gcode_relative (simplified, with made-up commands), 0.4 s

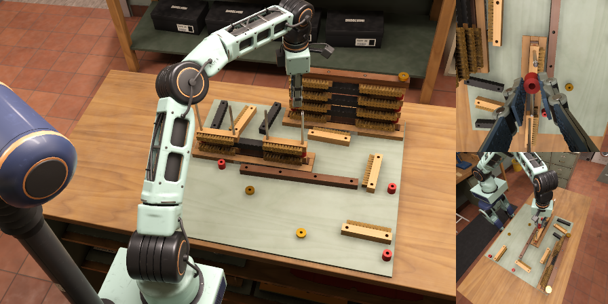R 622 -174 1124, 0 0 -100, -95 -32 0, 21. Base. Camera -403 -382 2131, 60 26 -76, 27 -96 -11

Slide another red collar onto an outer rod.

G91 G1 X-14.1 Y-29.4 Z-3.3 A0.2 B-0.2 C-5.6 S0.4
